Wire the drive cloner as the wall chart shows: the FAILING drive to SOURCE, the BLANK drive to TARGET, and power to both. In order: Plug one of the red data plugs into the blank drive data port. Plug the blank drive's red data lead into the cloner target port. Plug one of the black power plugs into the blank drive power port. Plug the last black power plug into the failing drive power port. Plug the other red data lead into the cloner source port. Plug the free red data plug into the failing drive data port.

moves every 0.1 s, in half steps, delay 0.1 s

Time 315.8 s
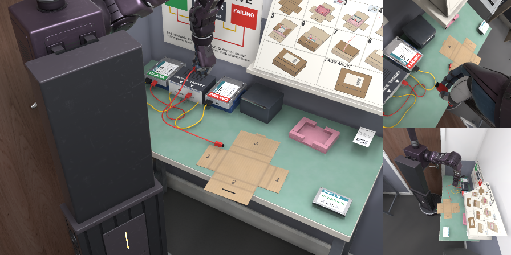C541 R501719573452580537563560451010t512528604i520551605m505551605r491536547l482535543e516611538

R502498496
Rt503520493i499492497m499489495
R501500497
R499500498
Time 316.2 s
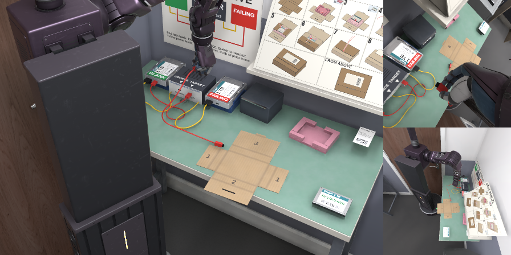C541 R501719572452580536563560451011t512528604i520551605m505551605r491536547l482535543e515610539

Rt502519493
hold
hold
Rt502518493
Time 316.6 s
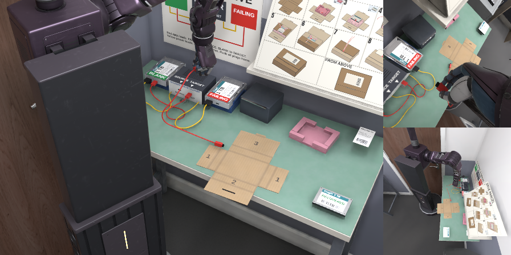C541 R501719572452580536563560451011t512528604i520551605m505551605r491536547l482535543e515610538

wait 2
R485502511
R472506523
R455514538t502519492
R444524551
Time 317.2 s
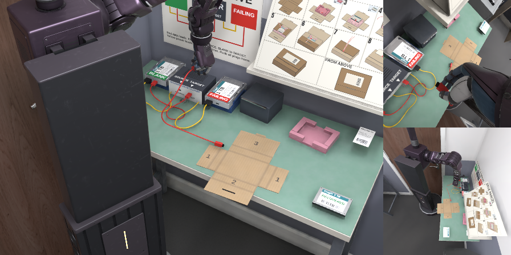C541 R498720575452580536563560451011t512528604i520551605m505551605r491536547l482535543e516613542

R435538563
R433552572499500498500t502520492i499491497
R437566574496498493500
R445574572489498485500t502521492i499490497m500488494
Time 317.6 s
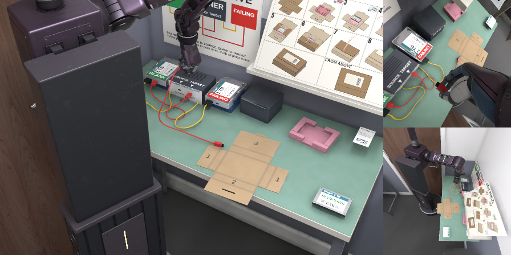C541 R486728588452580536564560451011t512528604i520551605m505551605r491536547l482535543e517628556

R457580565484496477500
R464584558480494470500i498491497
R474588550476492463500
R480588544474494460500
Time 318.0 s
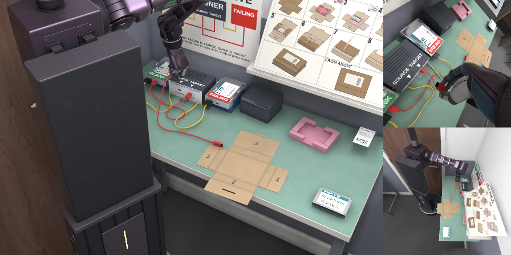C541 R479745600465590524574543448011t512528604i520551606m505551605r491536547l482535543e508649574

R486590536473494458500t502520493i499492497m499489495
R492590530474492460500t502519493e404604558
R496584521479492464500e402584550
R498570517484494472500e411566538
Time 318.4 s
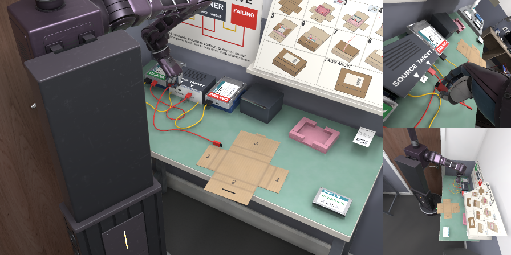C541 R477761606487599508583515446011t512528604i520551605m505551605r491536547l482535543e495666584

R503556512492496482500e431546524
R505540509
R505522504
hold
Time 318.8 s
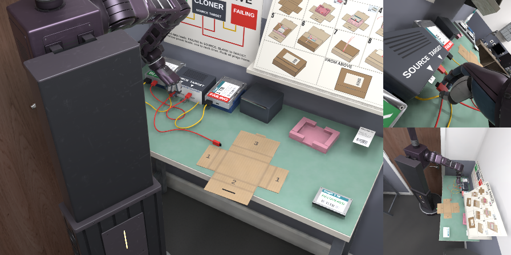C541 R478773609500600500585500448011t512528604i520551605m504551605r491536547l482535543e480677589

hold
hold
hold
R505498504502496499500
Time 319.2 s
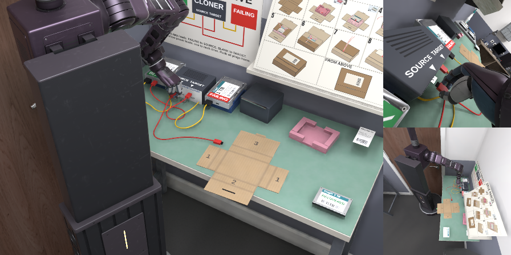C541 R478774609500600500585500448011t512528604i520551605m504551605r491536547l482535543e480677589

R511496510503490498500
R512496512
R509496511
R506498510
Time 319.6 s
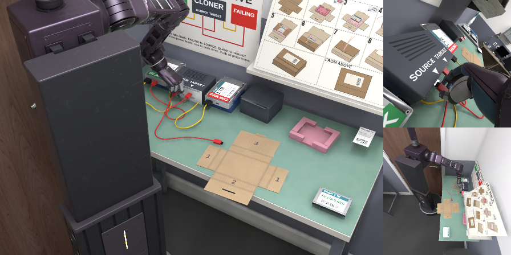C541 R480773611501600501588500452011t512528604i520551605m504551605r491536547l482535543e481676589

R503498510500504500500
R502500508500506500500
R502500508500508500500
R503498510500510500500
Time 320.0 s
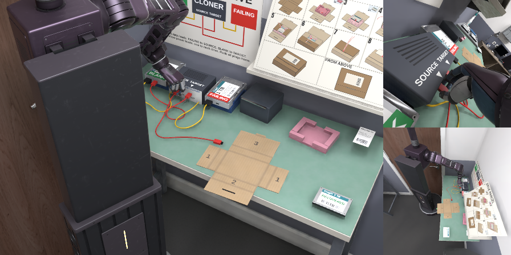C541 R481773613501600501586500449011t512528604i520551605m504551605r491536547l482535543e480677589

R504498511500510500500
R506498515502508499500t505519493
R507498517502506499500
R507500517502508499500
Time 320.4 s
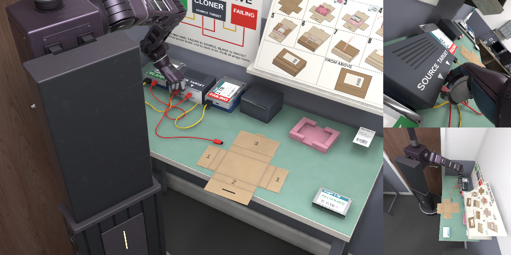C541 R482773614501600501583500444011t510528604i520551605m504551605r491536547l482535543e479678590

R506500515500508500500
R507500512502498499500
R506500510502486499500
R503500505502484499500
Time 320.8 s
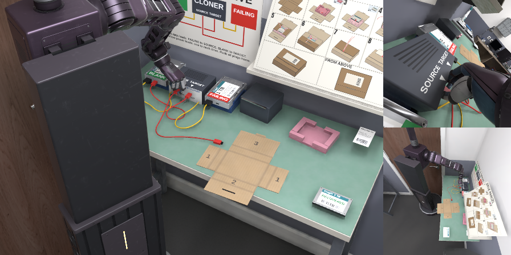C541 R482773615501600501583500444011t511528604i520552605m504551605r491536547l482535543e478678590

R500500500
R498500497500494500500
R496500493
hold
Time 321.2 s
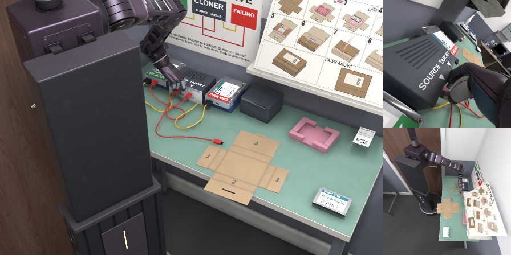C541 R482773614501600501585500448011t513528604i520552605m504550605r491536547l482535543e479677590

hold
R498498497t503516494i498492498m500491496
hold
Rt502516494
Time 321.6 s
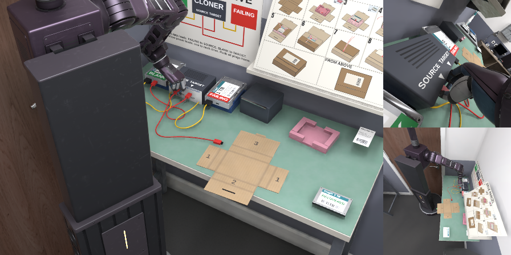C541 R481773614501600501586500449011t514527604i520552606m505550605r491536547l482535543e480677590

Rt501508498i499496499m500495498
Rt499500500i501500500m499500500
Rt500498500i501502500m500502500
Rt500496500i500504500m500504500
Ri500504500m500504500
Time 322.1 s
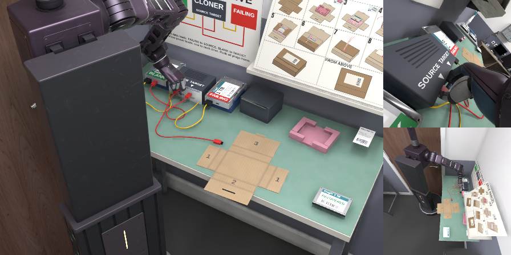C541 R481773614501600501586500449015t514525605i521553606m504552605r491536547l482535543e480677590

hold
Rt499499500m500502500r500498502l500498502
Rr500499503l500499502
R498500497500502500500i499500499m501501500r500498506l500498505
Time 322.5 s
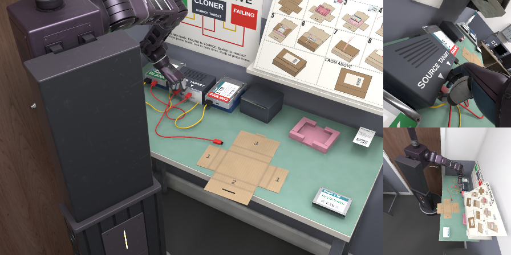C541 R481773614501600501586500449021t514523605i521557606m504556605r492535548l482534544e480677589

R497502495499508503500l500500503
R495504496498510504500t499505500i499493500m501495500r500499505l501499505
Ri500495500m500495500
Rt500505500i500495500m500495500
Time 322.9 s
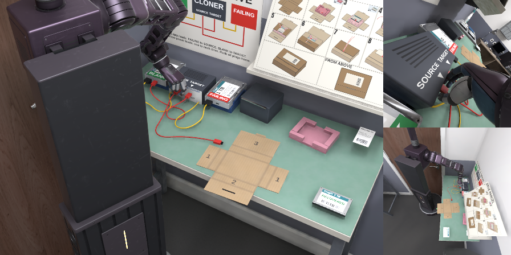C541 R481774614500600500584501445019t513523605i520555605m505555605r492534553l482533548e479677589

Rt501504499i500497499m500498499
Rt502514495i499492497m500494497r500501498l500500498
Rt503523490i498487495m499490495r500500497
Rt503525489i498486495m499489495
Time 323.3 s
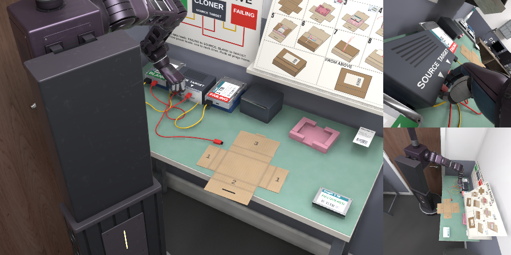C541 R481774613499600500583501445012t513527604i520552605m506552605r492534555l482533550e479678589

Rt503525489i498485495m499488495r500500498l501500498
Ri497485494m499487494r500500498
Rm499488494r500500498l501501498
Rt502523491i497487495m499489495r500500498l500500498
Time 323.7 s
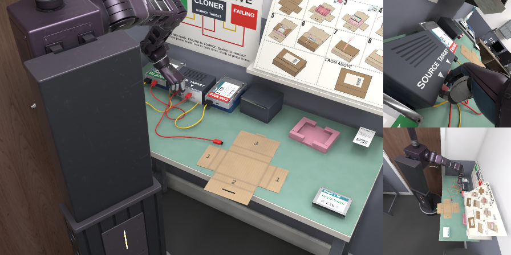C541 R481774614499600500583501445010t513528604i519551605m505551605r492534551l483533547e479678589

Rt502521491i499488495m500490495r500500498l500500498
Rt502520492i499488496m500491496r500500498l500500498
Rt502519492i499489496m500492496r500501498
R499498498501494497500t502518493l500501499
R501498497501490497500l500501499
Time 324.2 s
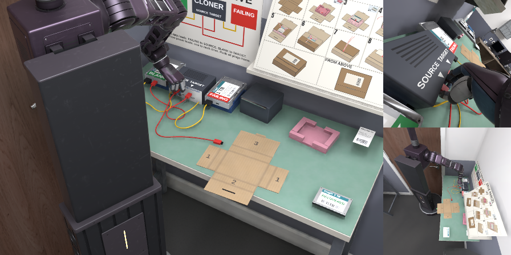C541 R481774614499600500583500445011t513528604i520551605m505551605r492534549l482533544e479678589

R503498501r500501499
R504498507500500500500
R506498510
R505500513500504500500
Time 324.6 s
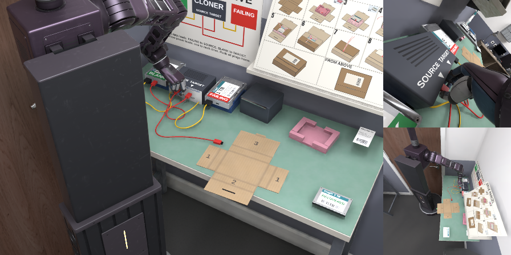C541 R481774614500600500585500448011t512528604i521551605m505551605r492535548l482534543e479678589

R505500516500506500500
R505500516502508499500t506519493m500489496r499501499l500501499
R506498515503498501500
R506498510503488501500
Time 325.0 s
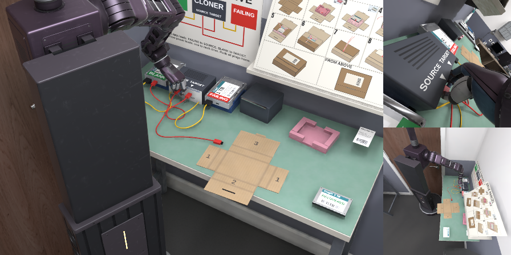C541 R482774614500600499583499444011t510528604i520551605m505552605r491536547l482535543e478679589

R503498505
R501498502
R498498497t506519493m499491496
R495498496
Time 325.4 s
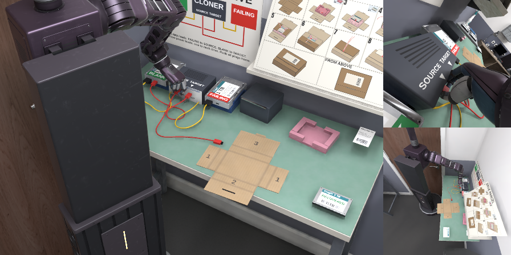C541 R482774614500600500586500449011t511528604i520551605m506551605r491536547l482535542e479678589

R495498496t505518493i498490496m499492496
hold
Rt504517494
Rt504518493i498489496
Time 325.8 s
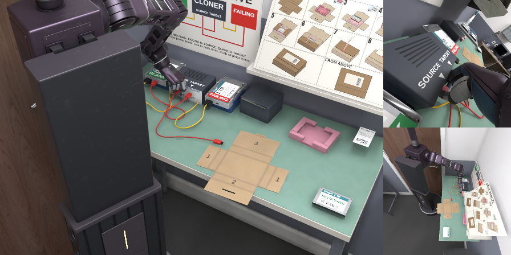C541 R482774614500600500586500449011t513528604i520551605m506551605r491536547l482535542e480677589

R498498497t504520493m500491496
Rt502510497i499494498m500495498
R499498498t499500500i499500500m499500500
Rt500498500i500502500m499502500
Rt500496500i500504500m500504500
Rt500495500i500505500m500506500r500500501l500500501
Rt500496500i500505500r501497503l500498504
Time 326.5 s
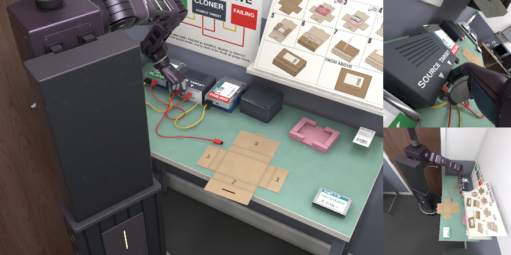C541 R481774614500600500586500449019t512523604i520555605m505555605r491536547l482535543e479677589

Ri500502500m500502500r500498505l500499503
Rr500499503l501498505
Rr500500502
Rr500501503l501499503
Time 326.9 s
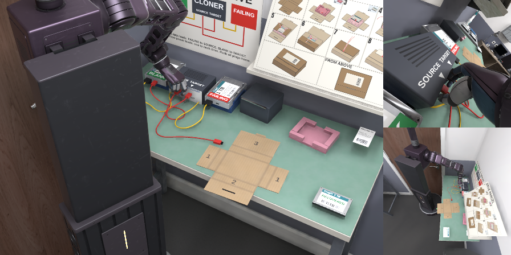C541 R481774614500600500586500449024t512521604i520557605m505557605r492534551l482533548e479677589

hold
Rr500500503l500500501
Rl500500501
R499496498
R498478497r500500501
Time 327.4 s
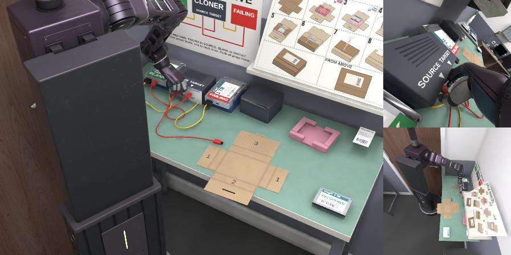C541 R481774614500600500586500449024t512521604i520557605m505557605r492534555l482533550e480677589

R500456496501500502500e525460506
R503438485506504510500e554434496
R508432470516514523500t500497500i500503500m500503500e582422478
R517444450528530539500
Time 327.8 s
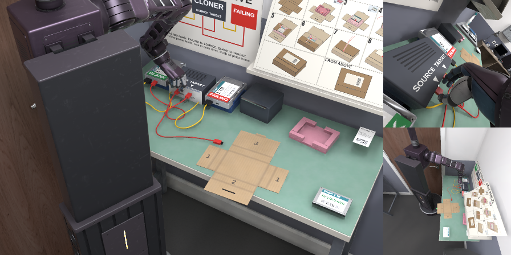C541 R482767613498600502586503448024t512521604i520557605m505557605r492534555l482533550e485670590

R525460436537546548500
R533474425530562536500
R536484419516574516500
R541492416505580504500
